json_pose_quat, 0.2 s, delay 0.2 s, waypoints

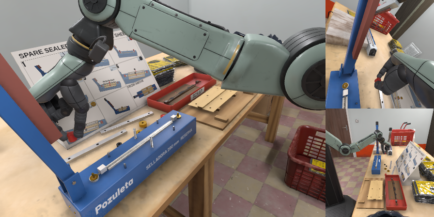R 33 708 125, 0 1 -100, -40 92 0, 2, tips 18 42 148, 21 71 150, 8 54 75, -14 51 67. Base. Camera -239 406 352, 83 28 -48, 27 -96 -9
{"arm": {"position": [0.033, 0.708, 0.125], "rotation": [0.000, -0.204, 0.979, 0.003], "gripper": 0.002, "thumb": [0.018, 0.042, 0.148], "index": [0.021, 0.071, 0.150], "middle": [0.008, 0.054, 0.075], "ring": [-0.014, 0.051, 0.067]}, "base": [0.000, 0.000, 0.000]}

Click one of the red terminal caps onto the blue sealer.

{"arm": {"position": [0.005, 0.666, 0.125], "rotation": [-0.001, 0.005, 1.000, 0.002], "gripper": 0.000, "thumb": [0.027, 0.077, 0.133], "index": [0.028, 0.037, 0.133], "ring": [-0.014, 0.050, 0.068]}}
